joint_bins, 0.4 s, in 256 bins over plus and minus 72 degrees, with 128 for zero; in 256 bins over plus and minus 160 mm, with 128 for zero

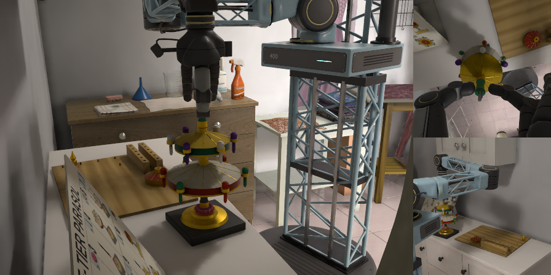R joints 29 90 98 102 -88 97 -162, 691 218 1071, 0 1 -100, -57 -82 -1, 25, tips 0 -26 158, 30 124 157, 0 22 160, -30 124 157. Torso joints 638. Base. Camera 1204 898 1283, -58 -76 -30, -79 61 -2

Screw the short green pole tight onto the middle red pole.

128 128 128 127 128 128 130 20 128 130 128 128 128 128 128 123 128 128 128 128 128 128 128 128
